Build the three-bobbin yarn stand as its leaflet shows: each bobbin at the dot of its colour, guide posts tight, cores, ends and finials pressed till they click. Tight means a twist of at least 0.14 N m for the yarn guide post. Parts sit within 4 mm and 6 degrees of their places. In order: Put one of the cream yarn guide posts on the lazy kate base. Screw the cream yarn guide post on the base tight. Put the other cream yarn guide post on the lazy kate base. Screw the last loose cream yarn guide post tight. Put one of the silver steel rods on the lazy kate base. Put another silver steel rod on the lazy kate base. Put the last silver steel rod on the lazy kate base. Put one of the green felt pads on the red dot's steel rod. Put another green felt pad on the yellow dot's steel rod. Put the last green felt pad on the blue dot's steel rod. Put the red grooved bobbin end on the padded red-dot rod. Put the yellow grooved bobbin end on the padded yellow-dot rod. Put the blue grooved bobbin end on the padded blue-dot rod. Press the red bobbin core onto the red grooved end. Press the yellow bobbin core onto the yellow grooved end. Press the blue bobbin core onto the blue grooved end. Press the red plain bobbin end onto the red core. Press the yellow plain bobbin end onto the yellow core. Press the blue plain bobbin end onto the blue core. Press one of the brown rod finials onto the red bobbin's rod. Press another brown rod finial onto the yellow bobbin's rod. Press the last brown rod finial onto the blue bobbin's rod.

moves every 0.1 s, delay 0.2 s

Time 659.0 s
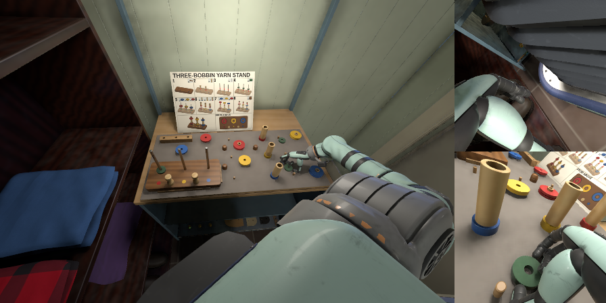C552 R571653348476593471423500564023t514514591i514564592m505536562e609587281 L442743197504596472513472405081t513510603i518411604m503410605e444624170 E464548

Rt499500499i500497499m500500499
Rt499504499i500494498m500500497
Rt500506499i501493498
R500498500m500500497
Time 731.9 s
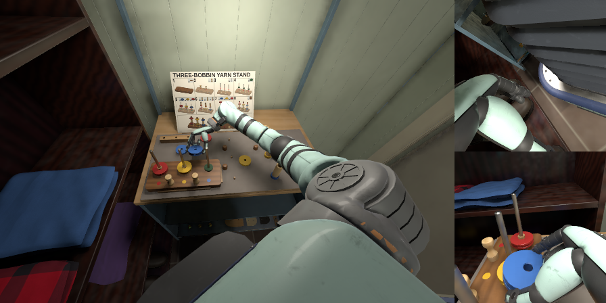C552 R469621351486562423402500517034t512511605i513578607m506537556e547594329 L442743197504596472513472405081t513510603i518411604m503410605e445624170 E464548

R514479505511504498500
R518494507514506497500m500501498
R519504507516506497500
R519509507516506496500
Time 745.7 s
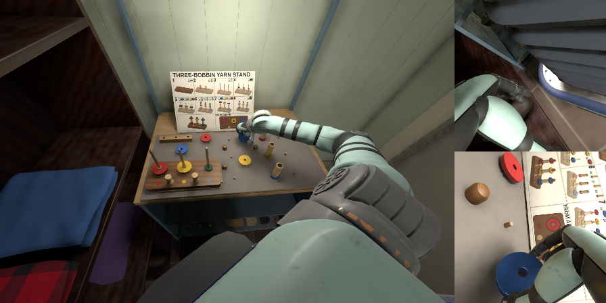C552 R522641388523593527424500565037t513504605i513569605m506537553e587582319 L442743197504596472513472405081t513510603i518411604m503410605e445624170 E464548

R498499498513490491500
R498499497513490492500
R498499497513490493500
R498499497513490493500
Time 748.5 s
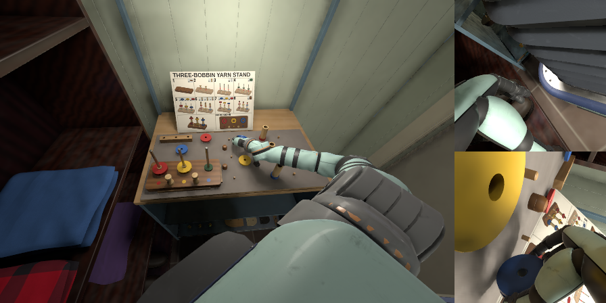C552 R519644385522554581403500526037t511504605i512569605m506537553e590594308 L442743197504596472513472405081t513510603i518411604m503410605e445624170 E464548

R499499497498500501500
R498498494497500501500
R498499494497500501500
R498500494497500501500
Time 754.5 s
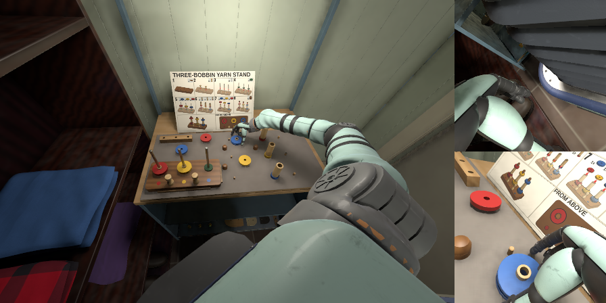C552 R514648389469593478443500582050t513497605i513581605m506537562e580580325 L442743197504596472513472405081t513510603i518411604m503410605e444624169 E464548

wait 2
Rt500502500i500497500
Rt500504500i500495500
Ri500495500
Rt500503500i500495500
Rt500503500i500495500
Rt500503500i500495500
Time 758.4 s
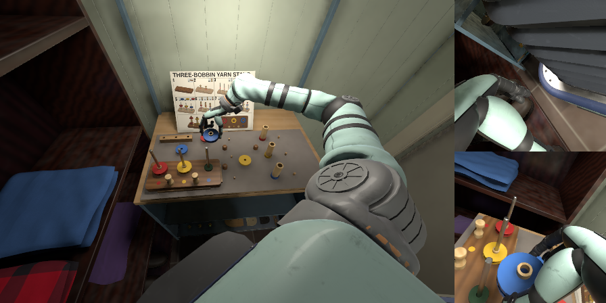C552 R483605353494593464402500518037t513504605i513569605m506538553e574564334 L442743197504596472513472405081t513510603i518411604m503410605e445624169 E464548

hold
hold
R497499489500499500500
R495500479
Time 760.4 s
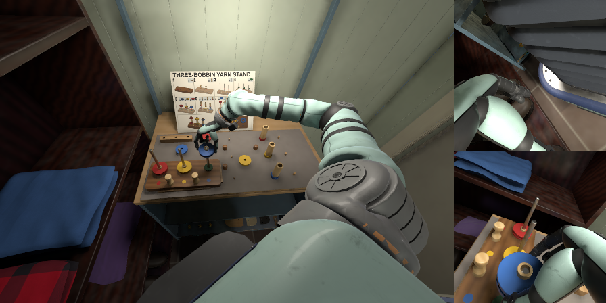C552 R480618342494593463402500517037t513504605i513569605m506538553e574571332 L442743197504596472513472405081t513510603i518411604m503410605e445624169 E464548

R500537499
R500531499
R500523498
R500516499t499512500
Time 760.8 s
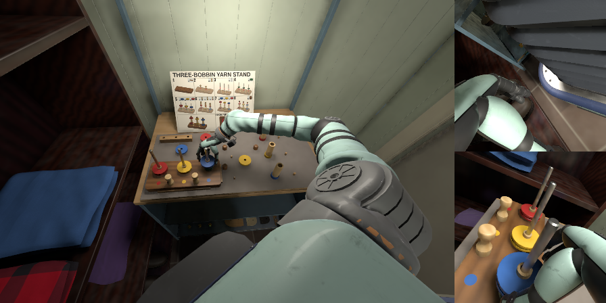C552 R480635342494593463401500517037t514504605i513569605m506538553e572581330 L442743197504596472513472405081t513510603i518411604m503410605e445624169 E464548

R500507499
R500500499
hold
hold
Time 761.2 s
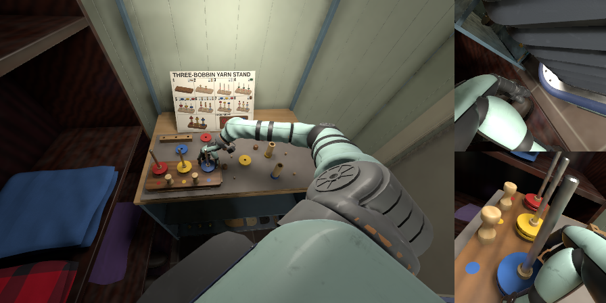C552 R480640342494593463402500517037t513504605i513569605m506538553e571583329 L442743197504596472513472405081t513510603i518411604m503410605e445624169 E464548

R500498499500501500500t500506500i500495500
R500499499500502500500t501500500i500499500
R500499499500502500500t500499500i500501500
R500498500500502500500t500498500i500501500
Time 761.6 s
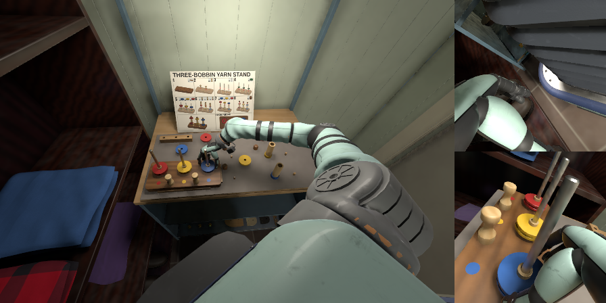C552 R480640342493593463402500519038t513503605i512570605m506538553e571583329 L442743197504596472513472405081t513510603i518411604m503410605e445624169 E464548

Rt500498500i500502500
R500497499501501500500t500497500i500503500
R500495499t500493500i500511500m500499503
R500491499t500495500m500499506
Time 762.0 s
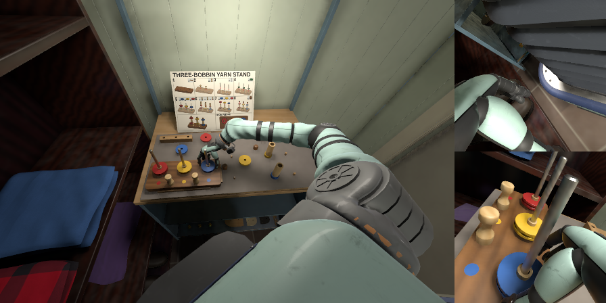C552 R480640342492593464402500521043t513500605i512573605m506538553e572583329 L442743197504596472513472405081t513510603i518411604m503410605e445624169 E464548

R500481499500498500500t500498500m500499506
R500470499500496500500t500501500m500500505
R500459499m500500504
R502452500t500501500
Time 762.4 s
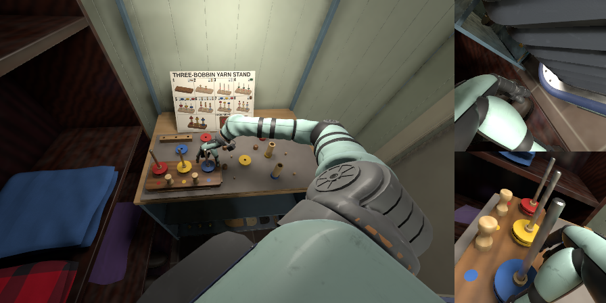C552 R480632342493593464402500519050t513496605i512582605m506536560e573579330 L442743197504596472513472405081t513510603i518411604m503410605e445624169 E464548

R511457508501502500500
R523468517503505500500
R533484524504507499500
R539497529505508498500
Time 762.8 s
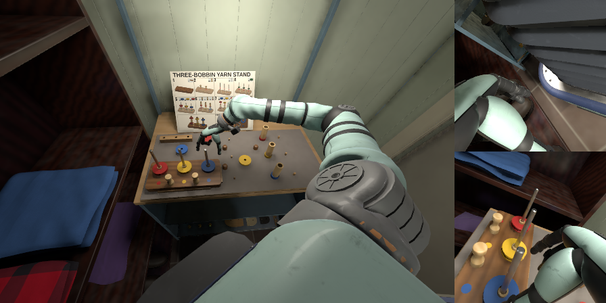C552 R485615346492594467402500522050t513497605i512582605m506536562e579567331 L442743197504596472513472405081t513510603i518411604m503410605e445624169 E464548

R541503531506508498500
R541504531506508498500
R541503531506508498500
R541502531506509497500e513485490
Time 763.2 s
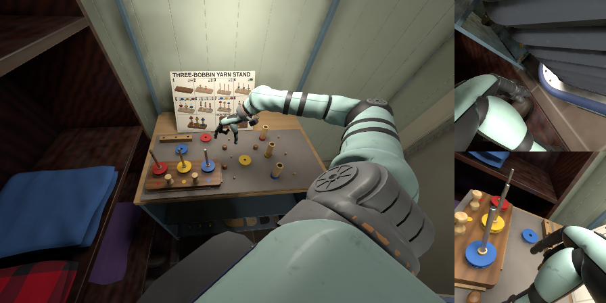C552 R503615360491597476406500534050t513497605i512582605m506536562e589560325 L442743197504596472513472405081t513510603i518411604m503410605e444624169 E464548

R540502531506509497500e511487491
R540503531506508497500e509490492
R540503531506508496500
R540502531506509496500
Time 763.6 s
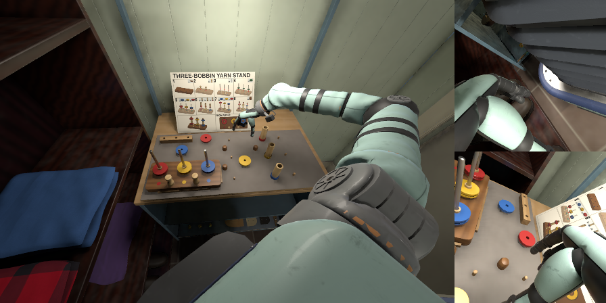C552 R524618377492599487412500547050t513497605i512582605m506536562e594555321 L442744197504596472513472405081t513510603i518411604m503410605e445625171 E464548

R540503531506509496500
R538503529505508496500
R534502527505508497500
R530502524505507497500
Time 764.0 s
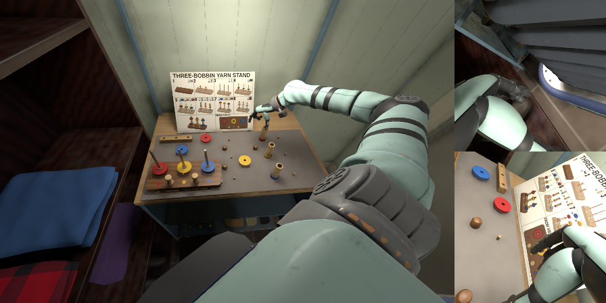C552 R542620391496600495419500558050t513497605i512582605m506536562e595555319 L442744197504596472513472405081t513510603i518411604m503410605e445624171 E464548

R526501520504506497500
R520501515503505497500
R511500508
hold
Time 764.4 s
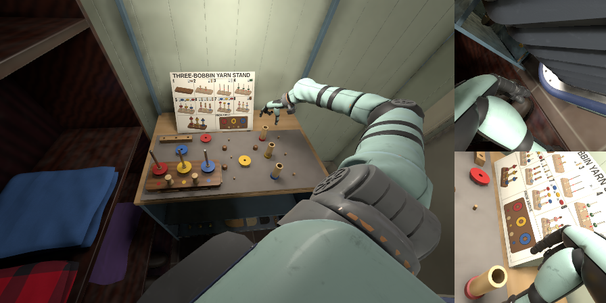C552 R553621399500600500424500565050t513497605i512582605m506536562e595558320 L442744197504596472513472405081t513510603i518411604m503410605e444624170 E464548

hold
hold
Ri501500500m500500501
Rt500498500i502502500m499501510
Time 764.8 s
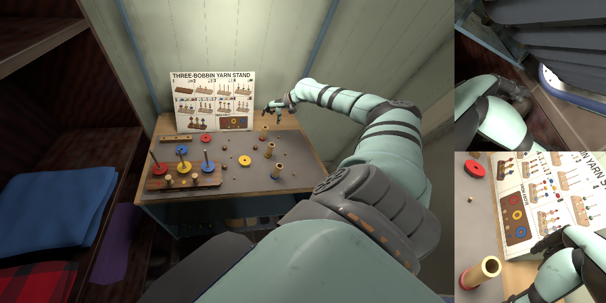C552 R553621399500600500424500565050t513497605i512582605m506536562e595558320 L442744197504596472513472405081t513510603i518411604m503410605e445624170 E464548

Rt500495499i505505499m498511528
Rt500494499i506506499m499537540
Rt500494498i505505499m500549531
Rt500496499m501537514
Rm502521501
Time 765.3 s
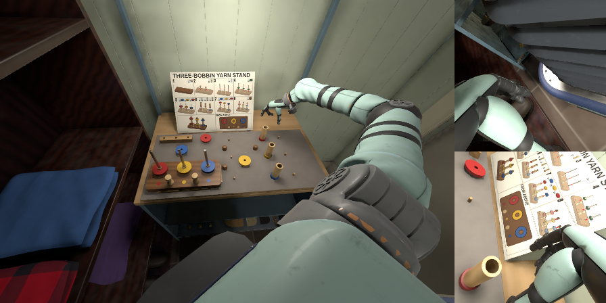C552 R553621399500600500424500565067t513492604i518587604m504556599e594558320 L442744197504596472513472405081t513510603i518411604m503410605e445624170 E464548

Rm501510500
hold
Rt500510501i500491501m500492500
Rt500512501i500486501m500489499
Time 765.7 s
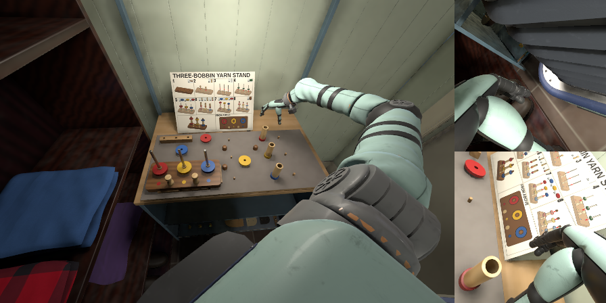C552 R553621399500600500424500565081t513489603i520589604m505588605e594558320 L442744197504596472513472405081t513510603i518411604m503410605e445624170 E464548

Rt500513501i500486501m500489500
Rt500513500i500488500m500489500
Rt500506500i500495500m500495500
Rt500505500i500496500m500495500
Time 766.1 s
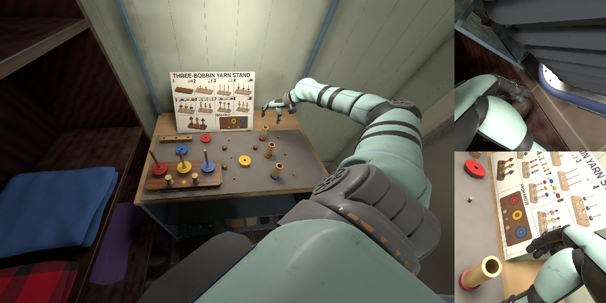C552 R553621399500600500424500565062t513502604i520574605m505577605e594558320 L442744197504596472513472405081t513510603i518411604m503410605e445624170 E464548

Ri500499500m500499500
Rt500512499i500494499m500494499
Rt500502500i500499500m500497500
Rt500509500i500495500m500495500
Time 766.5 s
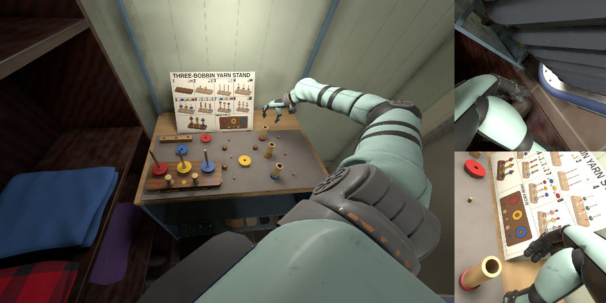C552 R553621399500600500424500565047t513510604i520568605m505571605e594558320 L442744197504596472513472405081t513510603i518411604m503410605e445624170 E464548

Rt500496500i500502500m500500501
hold
hold
Rt500498500m500501500
hold
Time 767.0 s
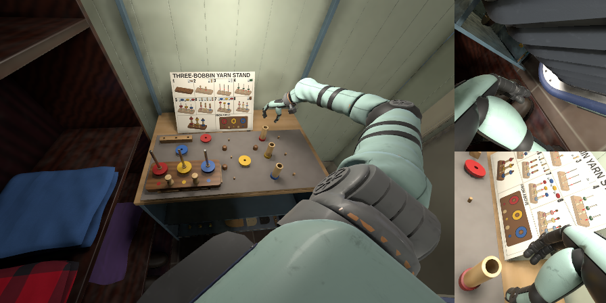C552 R553621399500600500424500565046t513510604i520568605m505568606e594558320 L442744197504596472513472405081t513510603i518411604m503410605e445624170 E464548

R496501496
R490507488
R488512484
R490516488
R494518493
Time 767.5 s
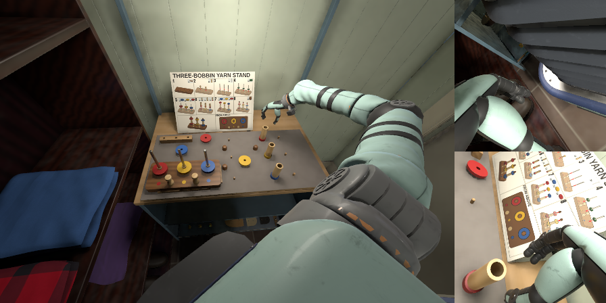C552 R550624396500600500424500565046t513510604i520569605m505569606e596557319 L442744197504596472513472405081t513510603i518411604m503410605e445624170 E464548

R497516496
R499510498
hold
R499499499
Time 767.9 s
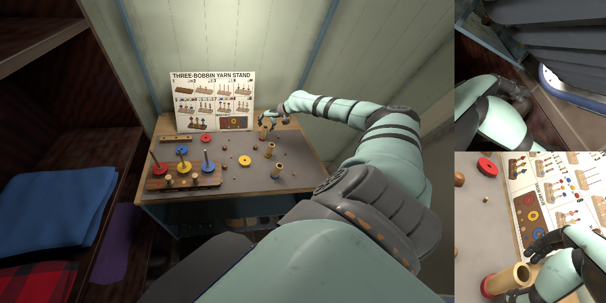C552 R548632394500600500424500565046t513510604i520569605m505569606e595562319 L442744197504596472513472405081t513510603i518411604m503410605e445624170 E464548

hold
hold
Rt500506500i500495500m500495499
hold
Ri500495500m500495500
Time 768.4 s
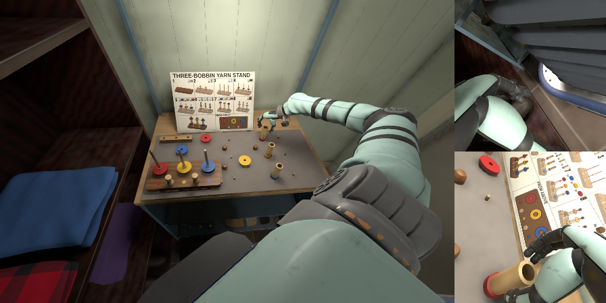C552 R548632394500600500424500565044t513511604i520568605m505568605e595562319 L442744197504596472513472405081t513510603i518411604m503410605e445624170 E464548

Rt500504500i500495500m500496500
Rt500504500m500496500
Ri500496500m500495500
Rt500504500i500496500m500495500
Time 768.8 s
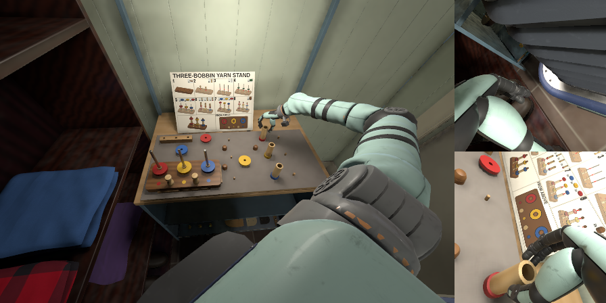C552 R548632394500600500424500565031t513518604i520561605m505561605e595562319 L442744197504596472513472405081t513510603i518411604m503410605e445624170 E464548

Rt500504500i500496500m500496500
Rt500504500i500496500m500495500
Rt500499500i500496500m500501500
Ri500496500m500501500
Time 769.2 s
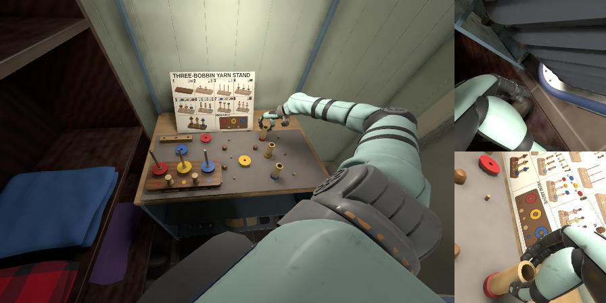C552 R548632394500600500424500565025t513520605i520557605m505558605e595562319 L442744197504596472513472405081t513510603i518411604m503410605e445624170 E464548

Rt500506499i500499500m500497499
Rt501513497i500498499m500494498
Rt501510498i500499499m500495499
Rt500509498i500497499
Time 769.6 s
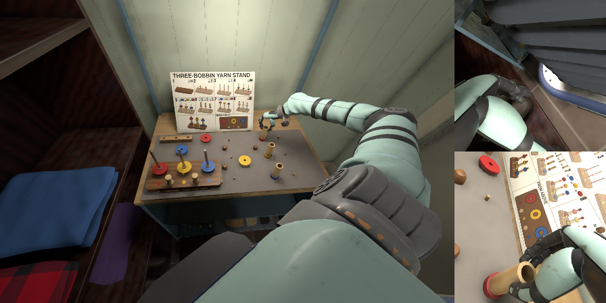C552 R548632394500600500424500565023t513521604i520556605m505557605e595562319 L442744197504596472513472405081t513510603i518411604m503410605e445624170 E464548

R500496500t500511498i499495499m500494498
R500493500
R499487499t501512497m500492497
R499477499i499495499
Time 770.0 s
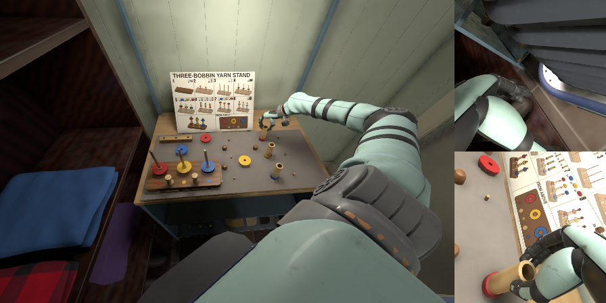C552 R548631394500600500424500565022t513522604i520556605m505557605e595561319 L442744197504596472513472405081t513510603i518411604m503410605e445624170 E464548

R493469496
R481467490500501500500
R469471485500502500500t501513496i499494498
R460479481500503500500t501515496i499493498m500491497
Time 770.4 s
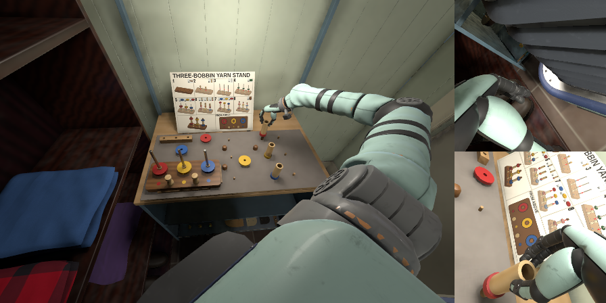C552 R544620392500600500424500565022t513522604i520556605m505557605e596552318 L442744197504596472513472405081t513510603i518411604m503410605e444624170 E464548

R455485478500503500500t501516496i499492498
R454486478500503500500i499493498
R454486478499503501500m499491497
R454486478499503501500
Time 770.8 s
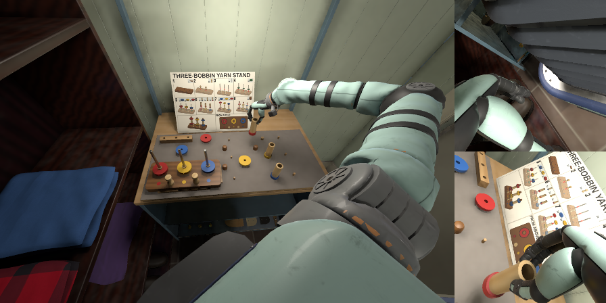C552 R526612384501600501427500569022t513522604i520555605m506557605e594548320 L442744197504596472513472405081t513510603i518411604m503410605e445624171 E464548

R454486478500503500500
R454486478500503500500
R454486477500503501500
R454486477500503501500
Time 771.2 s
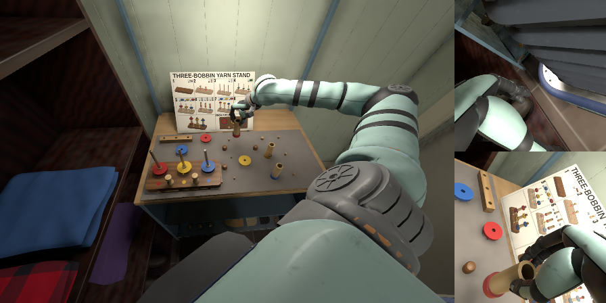C552 R505607374501600500431500572021t513522605i520555605m505557605e588553326 L442744197504596472513472405081t513510603i518411604m503410605e445624171 E464548

R454486478500503501500
R455486478500503500500
R455486478500503500500
R455486478500503500500
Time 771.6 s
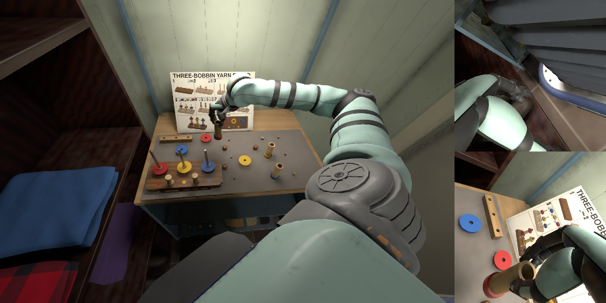C552 R483601364500600501435500576021t513522605i520555605m505557605e574560335 L442744197504596472513472405081t513510603i518411604m503410605e445624170 E464548

R455486478500503500500
R455485477500503501500
R455486477500502501500
R456486478500502500500
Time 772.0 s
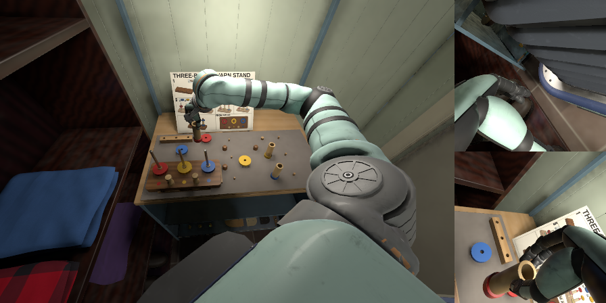C552 R465596355500600500438500579021t513522605i520555605m505557605e553562341 L442744197504596472513472405081t513510603i518411604m503410605e445624170 E464548

R459487479500503500500
R464488481500503500500
R468489484
R472490485500502501500
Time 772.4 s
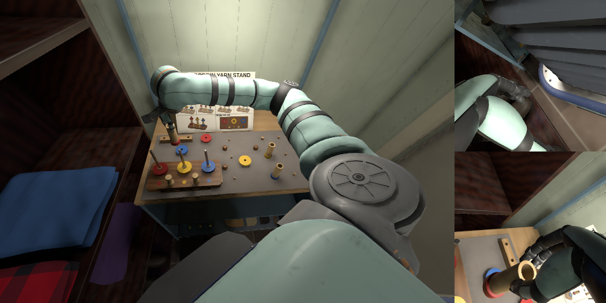C552 R447591347501600500441500581021t513522605i520555605m505556605e533559343 L442744197504596472513472405081t513510603i518411604m503410605e445624171 E464548

R480493488
R491496494
hold
hold
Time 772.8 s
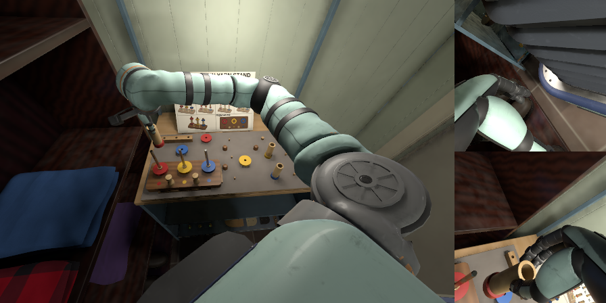C552 R437588342501600500443500582021t513522605i520555605m505556605e523557341 L443744197504596472513472405081t513510603i518411604m503410605e445624171 E464548

hold
R501498500
R498498498
R492499493
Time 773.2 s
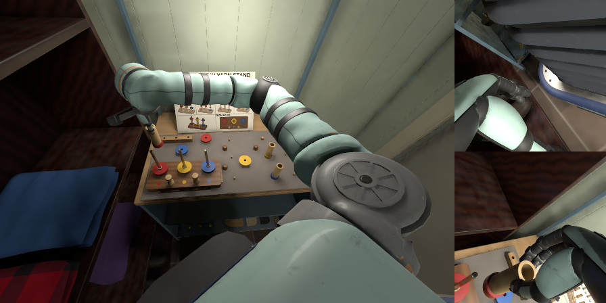C552 R437588343500600500443500582021t513522605i520555605m505556605e522557341 L442744197504596472513472405081t513510603i518411604m503410605e445624170 E464548

R488500490
R488500490
R490502491
R495504494
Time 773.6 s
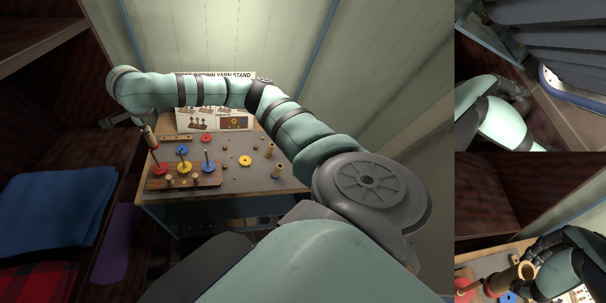C552 R432589339500600500443500582021t513522605i520555605m505556605e518557340 L443744197504596472513472405081t513510603i518411604m503410605e445624171 E464548

R498507497t500516495i499493498
R500510499
R501514500
R501521499
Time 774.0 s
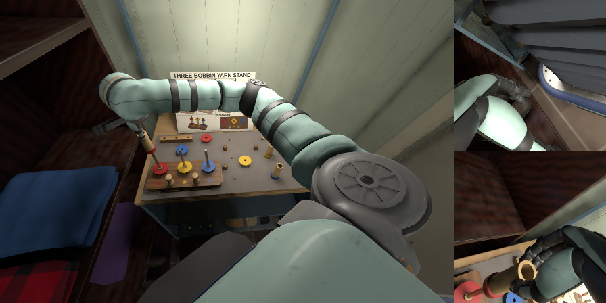C552 R431593338500600500443500582021t513522604i520555605m505557605e516559339 L442744197504596472513472405081t513510603i518411604m503410605e445624170 E464548

R501528499
R501531499
R501530499
R501526500
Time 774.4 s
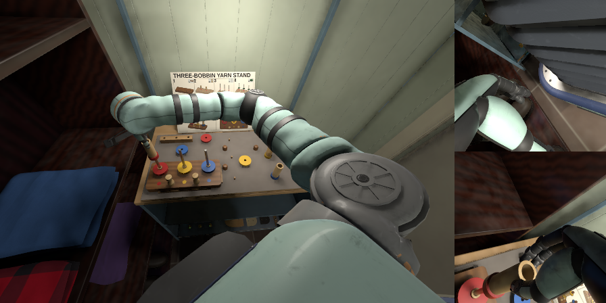C552 R431605338500600500443500582021t513522604i520555605m505557605e516566338 L442744197504596472513472405081t513510603i518411604m503410605e445624170 E464548

R501522500
R501517499
R501511499
hold
